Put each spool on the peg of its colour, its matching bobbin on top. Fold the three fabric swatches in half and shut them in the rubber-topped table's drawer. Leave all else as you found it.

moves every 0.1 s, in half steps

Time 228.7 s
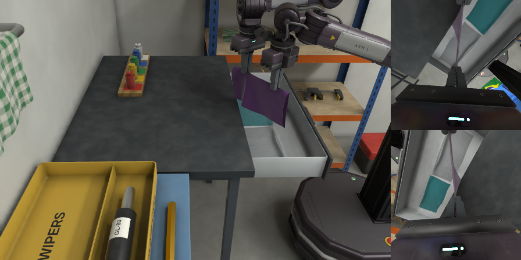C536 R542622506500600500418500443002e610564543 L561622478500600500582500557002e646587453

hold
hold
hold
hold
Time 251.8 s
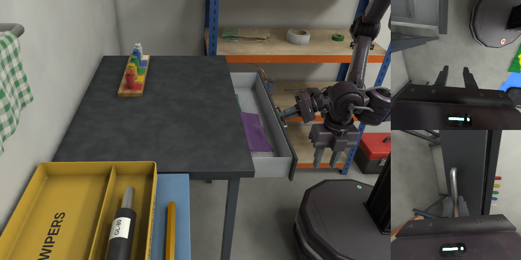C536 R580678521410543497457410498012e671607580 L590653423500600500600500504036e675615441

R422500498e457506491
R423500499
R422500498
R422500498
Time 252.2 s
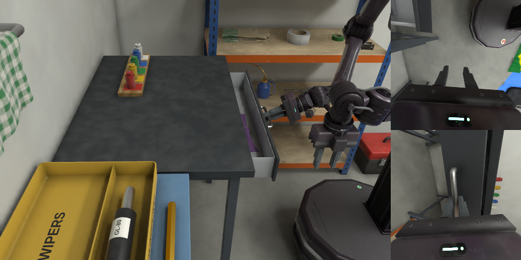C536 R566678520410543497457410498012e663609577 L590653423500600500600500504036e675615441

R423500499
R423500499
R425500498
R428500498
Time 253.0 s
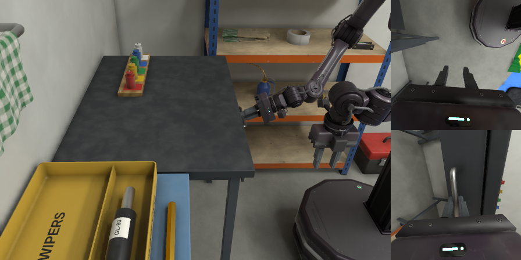C536 R542678520410542497458409498012e650610570 L590653423500600500600500504036e675615441

R454500500
R460500501
R466500499
R470500501
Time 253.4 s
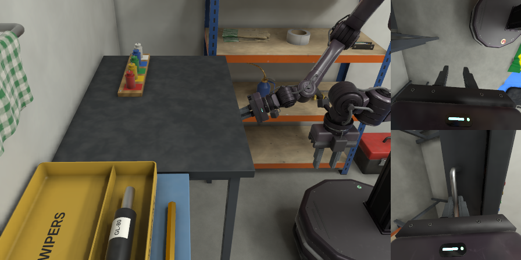C536 R536678520410543497457410498012e646610567 L590653423500600500600500504036e675615441

R474500500
R477500500
R483500501
hold
hold
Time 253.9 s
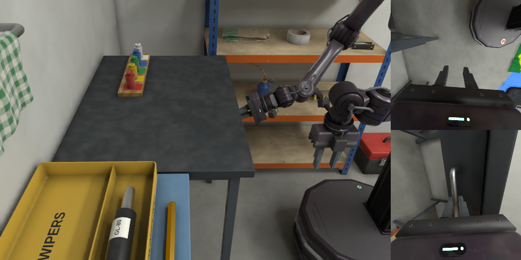C536 R534678520410543497457410498012e645610566 L590653423500600500600500504036e675615441

R480500500
R477500500
hold
hold
hold
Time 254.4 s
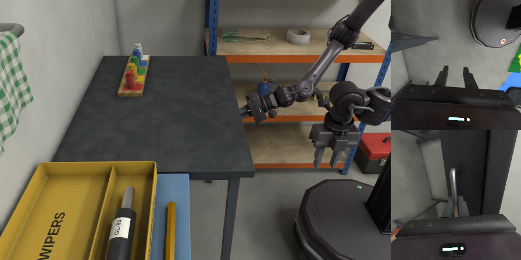C536 R534678520410543497457410498012e644610566 L590653423500600500600500504036e675615441

R488498501
R496498501500500503526
R498498501
hold
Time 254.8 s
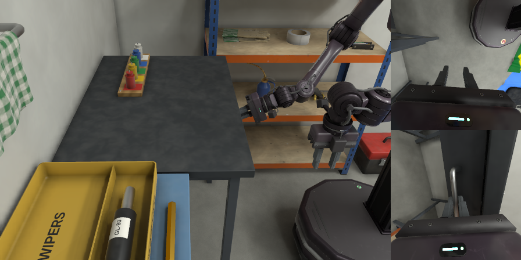C536 R534678520410543497457410498012e645610566 L589653423500600500600500504036e675615441

R497498500500500500500 L503498500
hold
R502500499
R507498499
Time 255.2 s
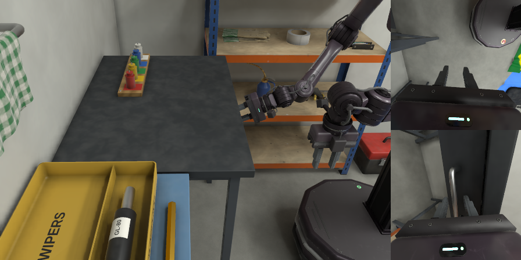C536 R533678520410543497457410498038e645610566 L589653423500600500600500504036e675615441

R521490501
R537482502
R555474502
R568468502500500500532e533490542
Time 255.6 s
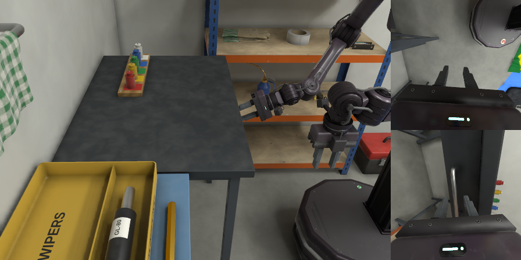C536 R541674520410543497457410498038e650609571 L589653423500600500600500504036e676615441

R571466503
R565468502
R541480501
R514492499
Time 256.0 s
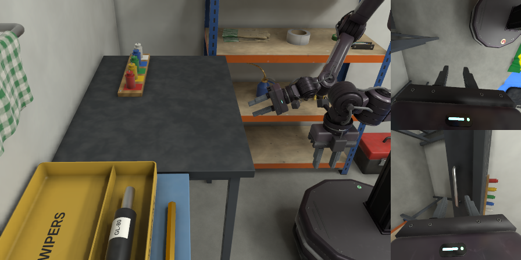C536 R554668520410543497457410498049e657607579 L590653423500600500600500504036e676615441

hold
hold
hold
hold
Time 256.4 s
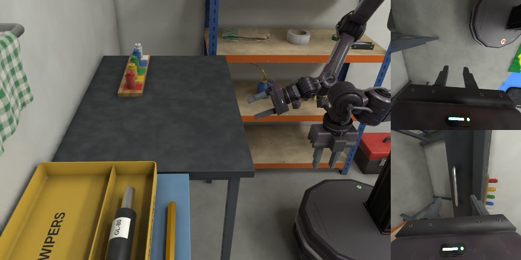C536 R554668520410543497457410498070e657607579 L589653423500600500600500504036e676615441

hold
hold
hold
hold
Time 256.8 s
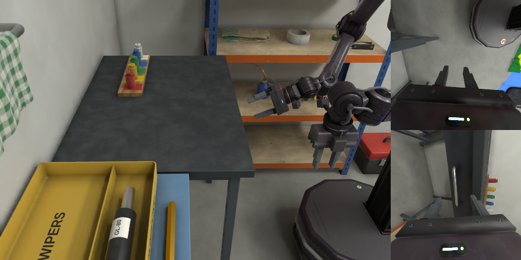C536 R554668520410543497457410498070e657607579 L589653423500600500600500504036e676615441

hold
hold
hold
hold
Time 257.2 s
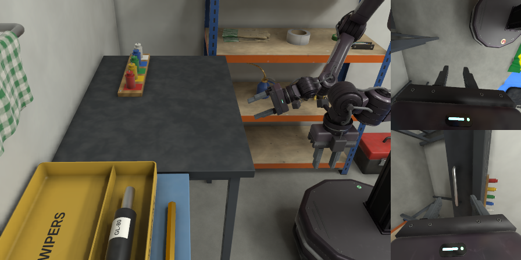C536 R554668520410543497457410498070e657607579 L589653423500600500600500504036e676615441

done
